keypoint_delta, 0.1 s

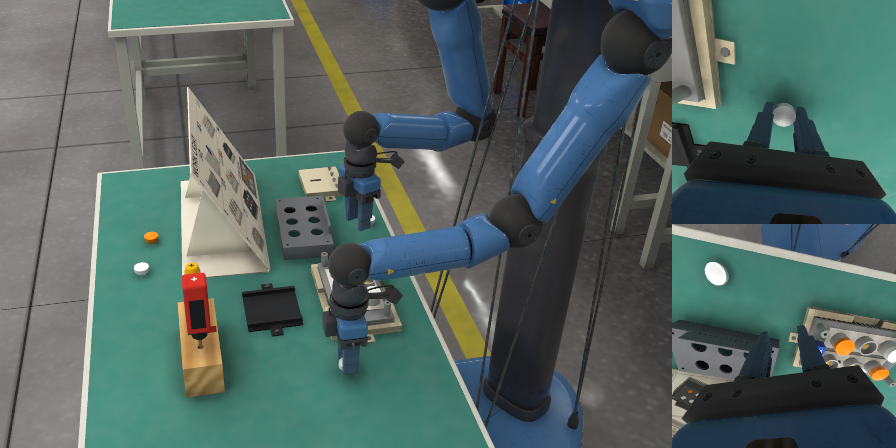R 59 995 1505, 0 100 0, 54 0 -84, 38. L 33 1059 1123, 0 100 0, 20 0 -98, 31. Base. Camera 1089, 1 56 83, 100 -1 0

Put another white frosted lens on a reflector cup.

R500500500 L500479504499501504501501495 B500500500
